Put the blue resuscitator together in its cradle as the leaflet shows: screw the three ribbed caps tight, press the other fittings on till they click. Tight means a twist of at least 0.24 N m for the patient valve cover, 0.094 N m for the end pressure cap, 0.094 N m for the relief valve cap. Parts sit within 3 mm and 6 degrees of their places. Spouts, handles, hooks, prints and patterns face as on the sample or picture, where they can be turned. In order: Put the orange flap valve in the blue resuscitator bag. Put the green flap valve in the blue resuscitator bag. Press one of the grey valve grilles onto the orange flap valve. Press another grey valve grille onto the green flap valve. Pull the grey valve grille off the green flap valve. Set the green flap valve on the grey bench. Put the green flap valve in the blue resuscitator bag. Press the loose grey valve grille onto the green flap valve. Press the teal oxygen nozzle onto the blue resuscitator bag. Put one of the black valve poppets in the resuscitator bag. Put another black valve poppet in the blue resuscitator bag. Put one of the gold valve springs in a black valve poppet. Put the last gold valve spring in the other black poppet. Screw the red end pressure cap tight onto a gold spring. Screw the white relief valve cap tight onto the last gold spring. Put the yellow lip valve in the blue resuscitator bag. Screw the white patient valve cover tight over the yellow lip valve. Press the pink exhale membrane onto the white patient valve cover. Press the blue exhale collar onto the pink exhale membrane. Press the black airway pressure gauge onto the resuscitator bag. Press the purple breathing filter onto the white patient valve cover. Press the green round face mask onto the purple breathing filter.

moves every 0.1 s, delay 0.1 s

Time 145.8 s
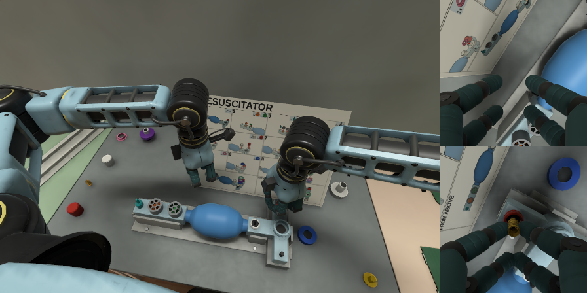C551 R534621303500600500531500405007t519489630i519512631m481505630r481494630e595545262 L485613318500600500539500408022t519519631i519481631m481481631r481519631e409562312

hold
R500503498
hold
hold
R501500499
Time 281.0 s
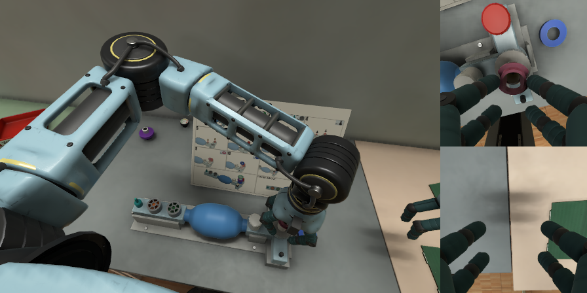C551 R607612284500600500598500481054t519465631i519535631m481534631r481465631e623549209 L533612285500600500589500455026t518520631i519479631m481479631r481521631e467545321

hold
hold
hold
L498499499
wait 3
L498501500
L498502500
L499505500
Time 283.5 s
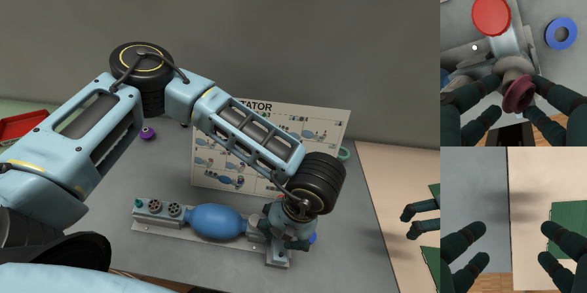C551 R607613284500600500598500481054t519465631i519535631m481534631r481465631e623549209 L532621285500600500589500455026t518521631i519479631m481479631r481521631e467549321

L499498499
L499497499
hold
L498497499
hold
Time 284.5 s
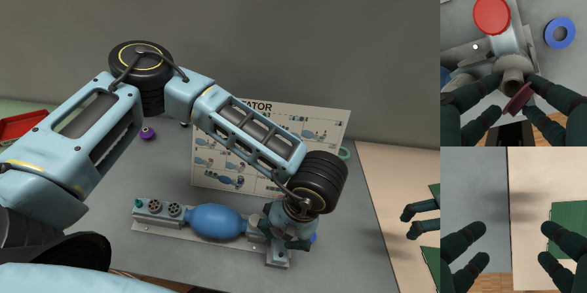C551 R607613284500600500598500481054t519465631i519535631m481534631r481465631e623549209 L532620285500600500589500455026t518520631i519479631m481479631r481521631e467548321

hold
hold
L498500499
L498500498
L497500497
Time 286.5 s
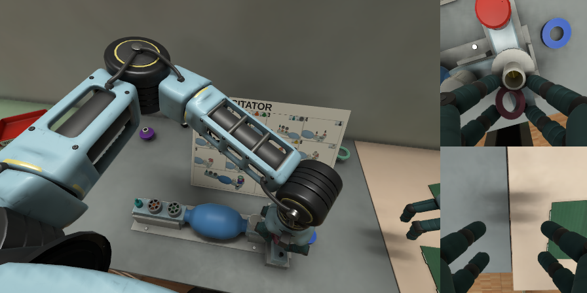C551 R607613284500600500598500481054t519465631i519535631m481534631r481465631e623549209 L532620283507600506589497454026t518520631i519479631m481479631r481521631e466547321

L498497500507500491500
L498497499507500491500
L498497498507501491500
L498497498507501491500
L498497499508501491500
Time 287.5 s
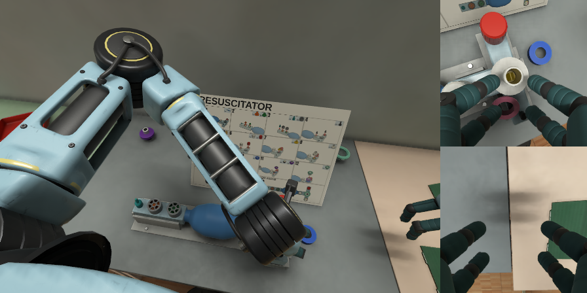C551 R607613284500600500598500481054t519465631i519535631m481534631r481465631e623549209 L531618284532591526585484451026t518521631i519479631m481479631r481521631e464544322

L498498499507500492500
L498498499506500493500
L498499499505500494500
L498499499504501494500
L498499499504501495500
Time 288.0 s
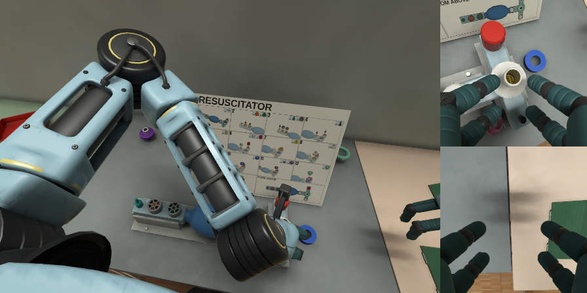C551 R607613284500600500598500481054t519465631i519535631m481534631r481465631e623549209 L531617284542584534583480449026t518521631i519479631m481479631r481521631e464545322

hold
hold
hold
hold
hold
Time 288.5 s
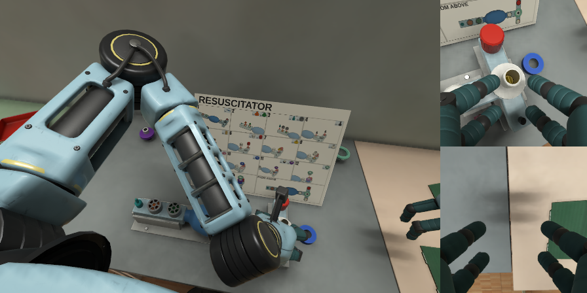C551 R607613284500600500598500481054t519465631i519535631m481534631r481465631e623549209 L531617284545582536582478447026t518521631i519479631m481479631r481521631e464545322

hold
hold
hold
hold
hold
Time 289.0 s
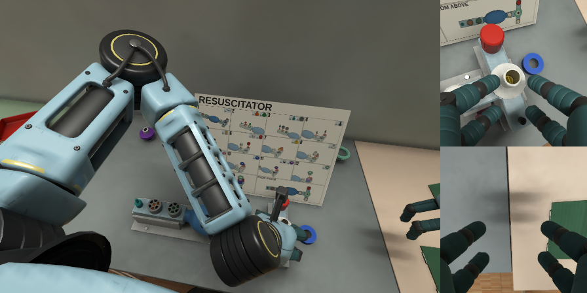C551 R607613284500600500598500481054t519465631i519535631m481534631r481465631e623549209 L531617284545582536582478447026t518521631i519479631m481479631r481521631e464545322

hold
L498498498497497500500t500508500i500492500m500491500r500509500
L497495497494494501500t500520500i500480500m500479500r500521500
L495492495490490503500t500522500i500477500m500477500r500523500e495499501
L494489494487486504500e495498501
L493489493485482504500e494501502
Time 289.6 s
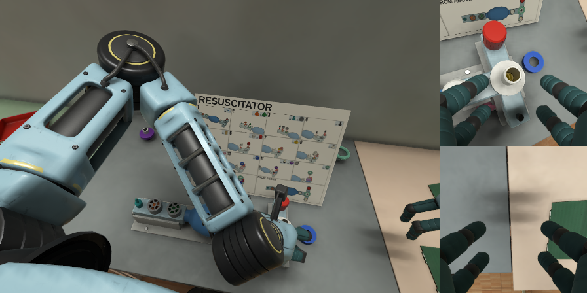C551 R607613284500600500598500481054t519465631i519535631m481534631r481465631e623549209 L530615283542584534585476453059t518538631i519463631m481463632r481537631e464545322

L493491493484480503500e495504501
L493495493485478501500t500501500
L493498494486477500500
L492500494488476500500m500499500
L492501494488476500500
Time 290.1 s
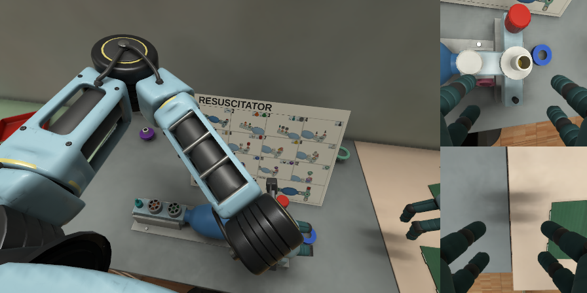C551 R607613284500600500598500481054t519465631i519535631m481534631r481465631e623549209 L528613280530592524595473486074t518545631i519455631m481455631r481545631e462547322

L492501494489476501500
L492501494489476501500
L492501494490476501500
L492501494490476501500
L493501494491475502500
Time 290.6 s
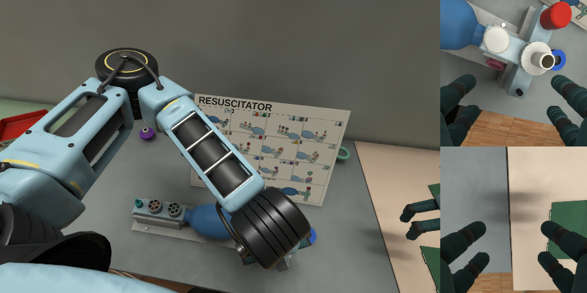C551 R607613284500600500598500481054t519465631i519535631m481534631r481465631e623549209 L524613277522596518593474525074t518545631i519455631m481455631r481545631e461552323

L493501494491475502500
L492501494491475502500
L492501494492475502500
L492502494492475503500
L492502494493475504500e502505499
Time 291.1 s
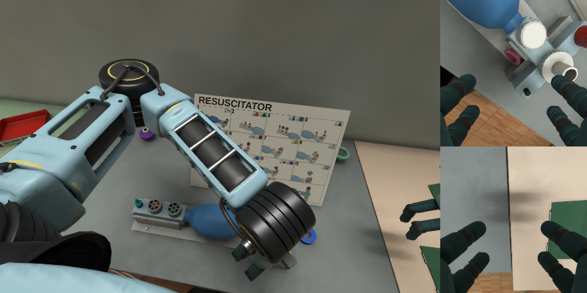C551 R607613284500600500598500481054t519465631i519535631m481534631r481465631e623549209 L521614275514598511578482560074t518545631i519455631m481455631r481545631e460556323

L493501494493475504500
L492502494493475504500
L492505494494475504500
L491510494495474504500
L491520494496474504500
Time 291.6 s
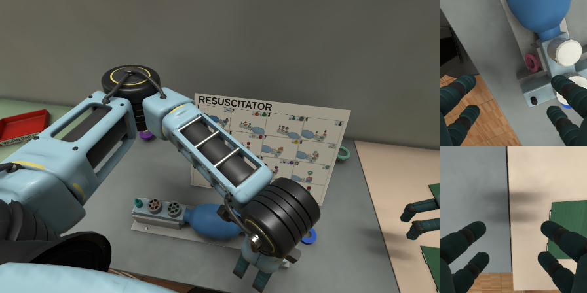C551 R607612284500600500598500481054t519465631i519535631m481534631r481465631e623549209 L518615272505600504551494586074t518545631i519455631m481455631r481545631e460559322

L491528494497476503500
L492528495498480502500
L493523496499485501500
L495513497
hold
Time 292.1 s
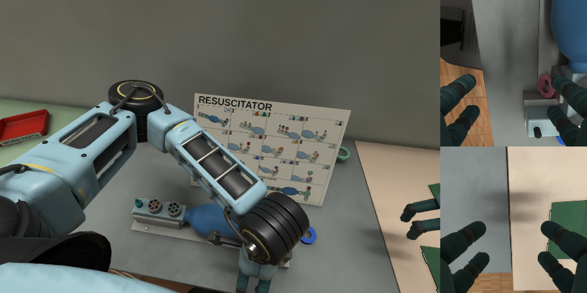C551 R607612284500600500598500481054t519465631i519535631m481534631r481465631e623549209 L515625270500600501520500598074t518545631i519455631m481455631r481545631e459566321

hold
L499500500
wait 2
L500503500502500499500
L500507501505500499500
L501511502508500499500
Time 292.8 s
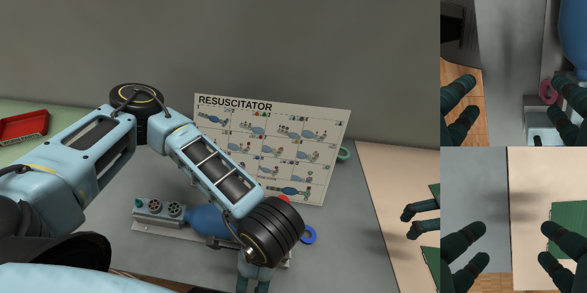C551 R607612284500600500598500481054t519465631i519535631m481534631r481465631e623549209 L515627270500600501518499598074t518545631i519455631m481455631r481545631e459567321

L501512503509500498500
L501512502509500498500
L501511502508500498500
L500507501506500499500
hold
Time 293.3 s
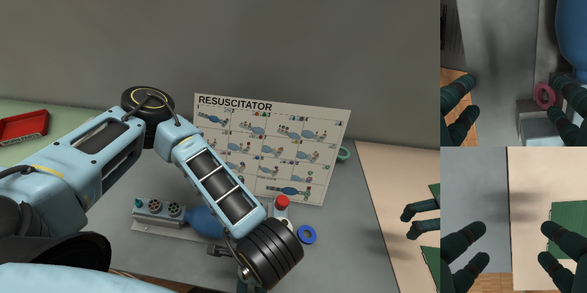C551 R607612284500600500598500481054t519465631i519535631m481534631r481465631e623549209 L516632272502599513517486598075t518545631i519455631m481455631r481545631e463568320

hold
L499500500
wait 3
L499502500
L500504501
L500505501
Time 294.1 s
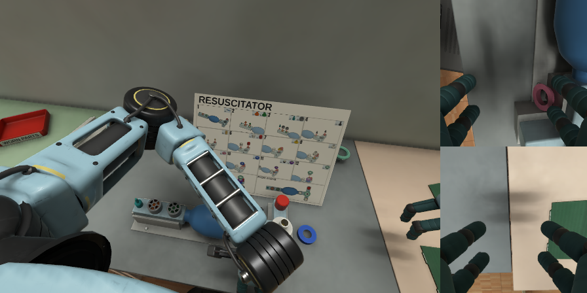C551 R607613284500600500598500481054t519465631i519535631m481534631r481465631e623549209 L516633272502599515517485597075t518545631i519455631m481455631r481545631e464568320

L499505501
L499504500
hold
L499501499499500500500
L498499498498500500500
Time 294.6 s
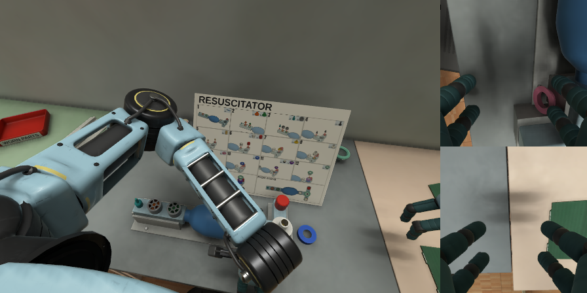C551 R607612284500600500598500481054t519465631i519535631m481534631r481465631e623549209 L516634272502599515517485597075t518545631i519455631m481455631r481545631e464569320

L498498498496500500500
L498496498494500501500
L498495498492500501500
L498495498491500501500
L498495497491500501500
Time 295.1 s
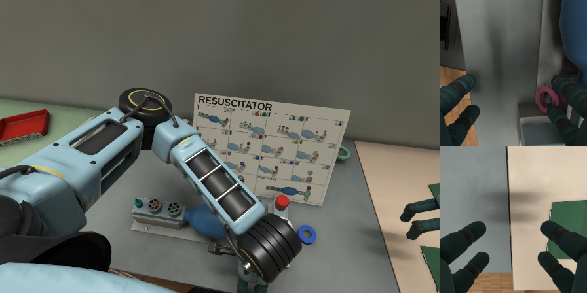C551 R607612284500600500598500481054t519465631i519535631m481534631r481465631e623549209 L516633271501600507517492598075t518545631i519455631m481455631r481545631e462569320

L498495496491500502500
L498496494492500502500
L497497494494500501500
L497499493496500500500
L497500492
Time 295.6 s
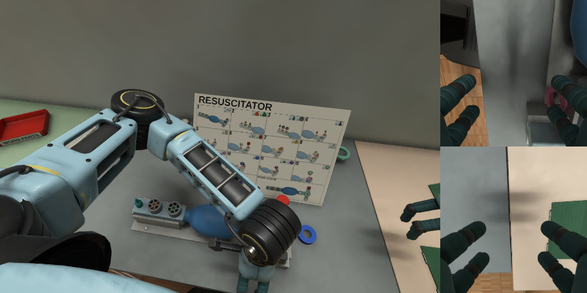C551 R607613284500600500598500481054t519465631i519535631m481534631r481465631e623549209 L515632269499600496518504598075t518545631i519455631m481455631r481545631e458569321

L497501492500500500500
L497502491502500500500
L496502491504500500500
L496503490505500499500
L496502491505500499500e512497498
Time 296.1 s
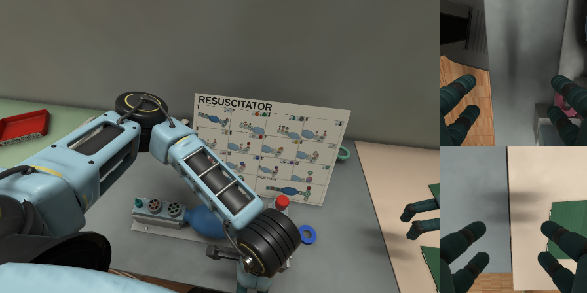C551 R607613284500600500598500481054t519465631i519535631m481534631r481465631e623549209 L515632266499600498518503598075t518545631i519455631m481455631r481545631e460570320

L497502493505500499500e511498498
L498501495504500499500
hold
hold
hold
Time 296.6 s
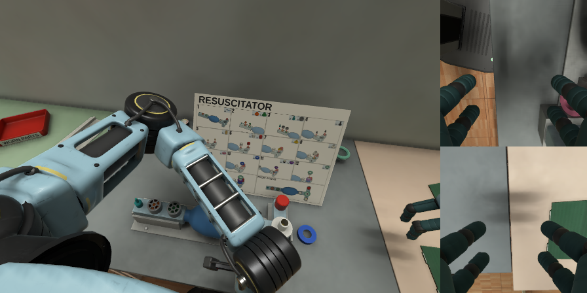C551 R607612284500600500598500481054t519465631i519535631m481534631r481465631e623549209 L514633264500600503518497598075t518545631i519455631m481455631r481545631e464570319

L501500500500500497500t500506500i500494500m500494500r500506500
L503500501500499493500t500515500i500485500m500485500r500515500
L505500501500499490500
L506500501500499489500
L507500503500500489500
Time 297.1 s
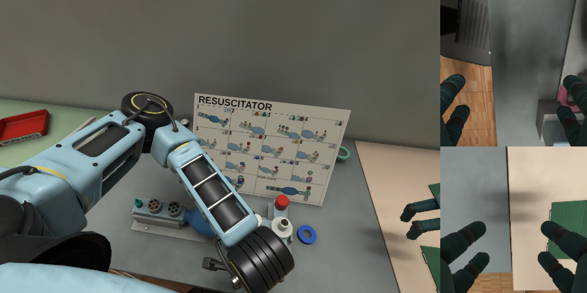C551 R607612284500600500598500481054t519465631i519535631m481534631r481465631e623549209 L515633264508600504516495599101t518559631i519442631m481442632r481558631e462570320

L508501505500500490500
L507502508
L505502508
L502502507
L501501503501500499500
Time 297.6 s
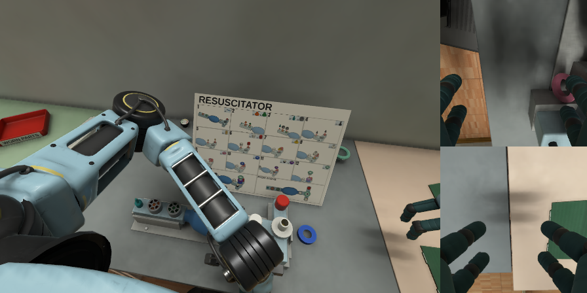C551 R607612284500600500598500481054t519465631i519535631m481534631r481465631e623549209 L519634267518598503516494599104t518560631i519440631m481440631r481560631e458571320

L499500501
hold
hold
L499501501499500498500
L499503501499500497500
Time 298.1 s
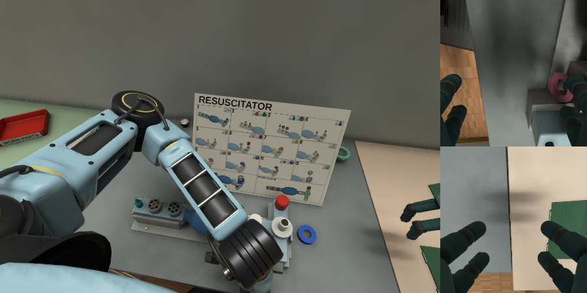C551 R607612284500600500598500481054t519465631i519535631m481534631r481465631e623549209 L519634267519598504516493598104t518560631i519440631m481440631r481560631e458571321

L499504502
L499504501500500498500
L499504500
hold
hold
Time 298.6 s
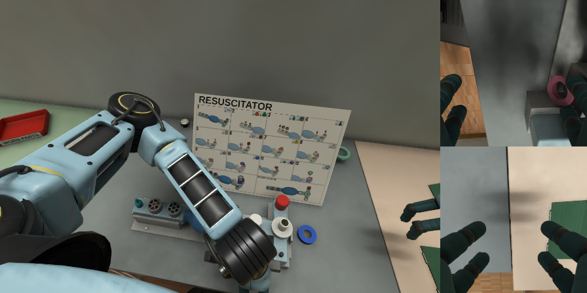C551 R607612284500600500598500481054t519465631i519535631m481534631r481465631e623549209 L519636268521598503516493599104t518560631i519440631m481440631r481560631e455571321

L498500499
hold
L497499498500501499500
L497499497500502499500
L497499497
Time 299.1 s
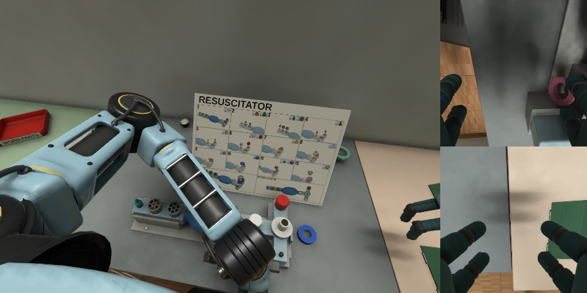C551 R607612284500600500598500481054t519465631i519535631m481534631r481465631e623549209 L519636268522598503516493598104t518560631i519440631m481440631r481560631e455572321

L497499497500502500500
hold
hold
hold
L497499499500503503500
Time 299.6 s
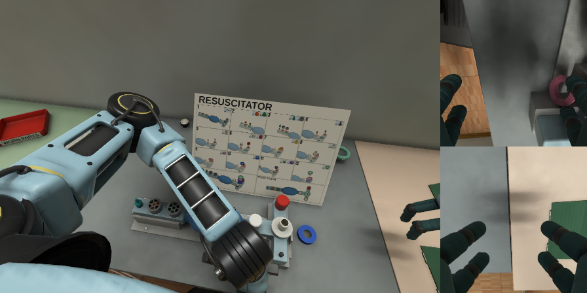C551 R607612284500600500598500481054t519465631i519535631m481534631r481465631e623549209 L518636267522597503518493598104t518560631i519440631m481440631r481560631e455571321

L495499499501507506500
L494498499502509509500
L493498499503511510500
L492498500503512509500e512489501
L491498500503515507500
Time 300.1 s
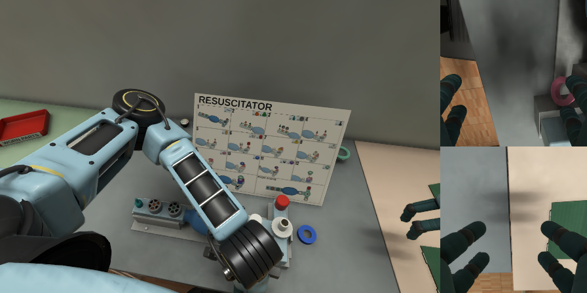C551 R607612284500600500598500481054t519465631i519535631m481534631r481465631e623549209 L516635267513599503529493595104t518560631i519440631m481440631r481560631e458570321

L489498501502516506500
L489499501502517504500
L490499502500517502500
L491500503499517499500
L492501504497517497500
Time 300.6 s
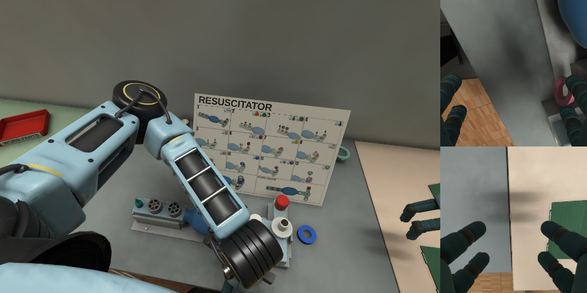C551 R607613284500600500598500481054t519465631i519535631m481534631r481465631e623549209 L512635267507600503552494585104t518560631i519440631m481440631r481560631e460566321

L492502504496517496500
L493502504496516496500
L494501504497515496500
L495500502498510498500
L497500501499505499500
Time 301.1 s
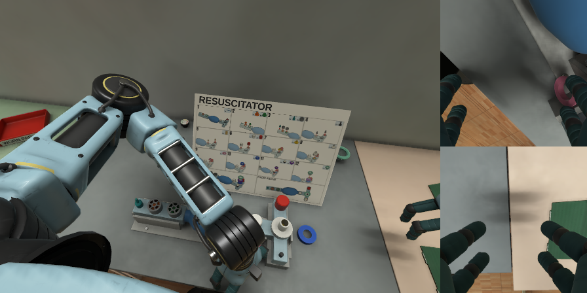C551 R607613284500600500598500481054t519465631i519535631m481534631r481465631e623549209 L510636269512599496570494571104t518560631i519440631m481440631r481560631e451563323

hold
hold
hold
hold
L499499498
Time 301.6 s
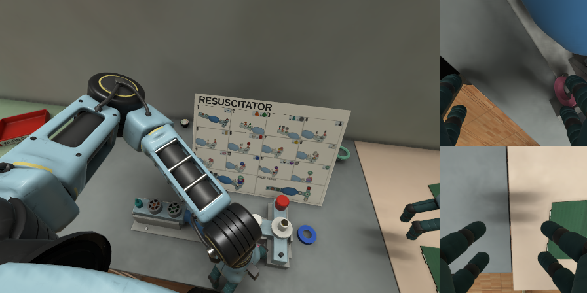C551 R607613284500600500598500481054t519465631i519535631m481534631r481465631e623549209 L510636269512599495572495569104t518560631i519440631m481440631r481560631e450563323

L498497498500499500500
L499495497501496501500
L500493496502493501500
L503493496502487502500
L505494496502482502500e516501498
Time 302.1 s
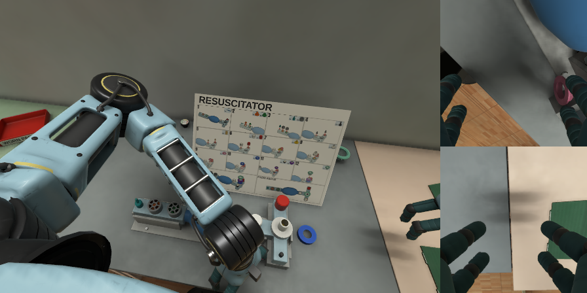C551 R607613284500600500598500481054t519465631i519535631m481534631r481465631e623549209 L510634268511599497568494573104t518560631i519440631m481440631r481560631e451563323

L508496497502477502500
L510497499502476502500
L511499500502475502500
L511500500502476502500
L510502499502477502500
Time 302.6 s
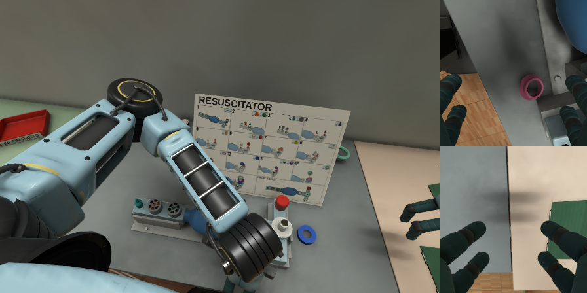C551 R607613284500600500598500481054t519465631i519535631m481534631r481465631e623549209 L514633268508600503541494591104t518560631i519440631m481440631r481560631e458565322

L509503499501480502500
L507503499501485501500
L504504499500491501500
L502502500500495500500
hold
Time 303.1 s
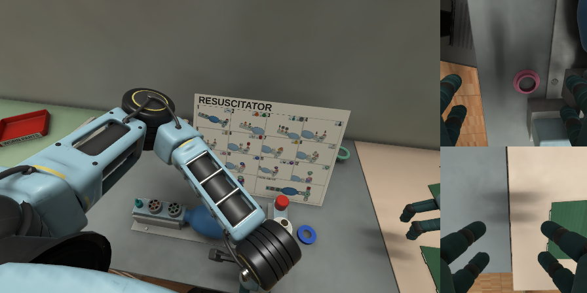C551 R607613284500600500598500481054t519465631i519535631m481534631r481465631e623549209 L517634268504600506518493598104t518560631i519440631m481440631r481560631e463569320

hold
hold
L495495498500503500500t500495500i500506500m500505500r500494500
L491490496500506501500t500489500i500512500m500511500r500488500
L487484494499510502500t500489500i500512500m500511500r500488500
L486481493498513502500t500489500i500512500m500511500r500489500
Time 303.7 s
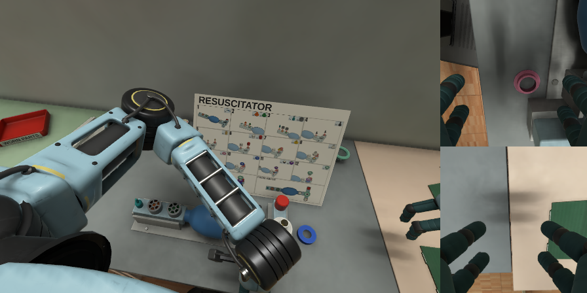C551 R607613284500600500598500481054t519465631i519535631m481534631r481465631e623549209 L516633268504600506519494598093t518555631i519445631m481445632r481554631e463568320

L487483494498519503500t500489500i500512500m500511500r500488500
L490488495499524502500t500489500i500512500m500511500r500488500
L494495498500527502500t500489500i500512500m500511500r500489500
L497499499500528502500t500489500i500512500m500511500r500488500
L498502500500528502500t500490500i500510500m500511500r500490500
